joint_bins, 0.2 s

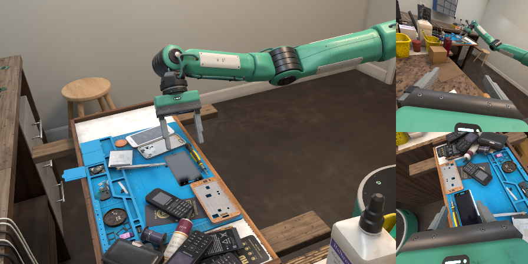R joints 66 61 -19 37 -101 95 -69, 637 -758 79, 50 37 -78, 60 -80 0, 71. L joints 52 23 -29 96 -76 73 -32, 615 22 163, -3 -97 -25, -99 -1 15, 110. Torso joints 412. Camera 1285 -413 572, -76 -36 -54, -39 92 -6

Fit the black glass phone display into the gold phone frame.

151 120 117 101 115 131 112 165 128 128 128 128 128 128 128 255 128
